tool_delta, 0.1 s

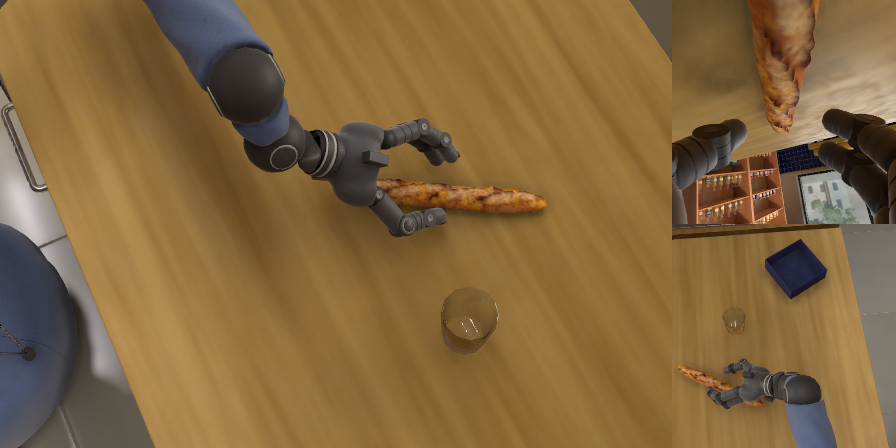R 110 1397 634, 80 60 4, 10 -21 97, 61, tips 0 -43 176, 15 41 178, -15 41 178. Camera 1454, -2 92 38, 100 2 0

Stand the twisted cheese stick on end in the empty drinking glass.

R500500501500500500499t500502500i500498500m500498500
